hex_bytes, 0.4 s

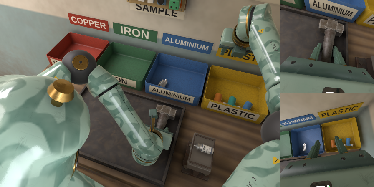R 317 455 568, 16 86 49, 95 -1 -31, 49. L 75 683 404, 26 67 70, 94 0 -35, 39. Base. Camera 711, 0 76 65, 100 0 0

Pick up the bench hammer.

8008008008008008008D37F78038028177FF7EDFFE800800800
